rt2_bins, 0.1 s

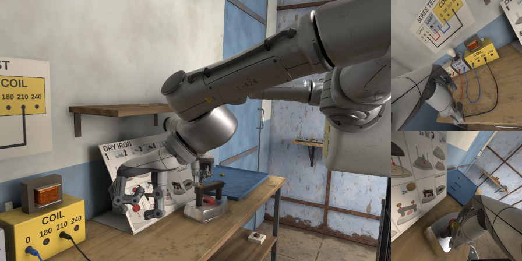R 522 70 119, 0 0 -100, 2 -100 0, 9, tips 17 33 122, 18 68 123, 7 49 68, -11 46 60. L 455 552 210, 13 11 -99, -94 -29 -16, 19, tips 16 -26 122, 17 -75 123, 6 -47 80, -11 -43 71. Base. Camera 138 998 448, 40 -91 -13, -91 -40 3

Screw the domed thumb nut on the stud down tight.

0 128 128 130 129 128 156 230 128 128 128 128 128 128 128 128 128 128 128 128 128 128 128 128 128 128 208 128 128 128 128 128 128 128 128 128 128 128 128 128 128 128
